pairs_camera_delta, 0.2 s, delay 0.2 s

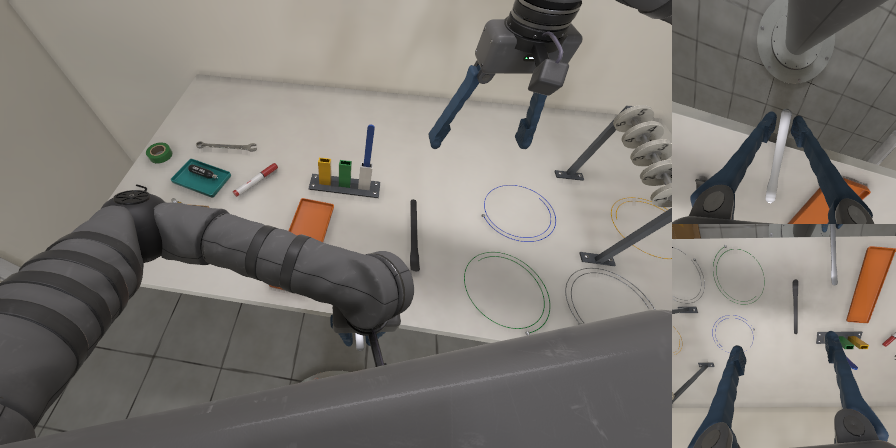R 226 -136 485, 0 54 84, -100 0 0, 124. L 45 214 590, 0 54 84, -100 2 -2, 25. Camera 613, 0 -54 -84

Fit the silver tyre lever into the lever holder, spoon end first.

R: position x=+0 y=+0 z=+0 | L: position x=+0 y=-2 z=-3 rotation rx=+0.2 ry=+0.3 rz=+0.4 grip=-25
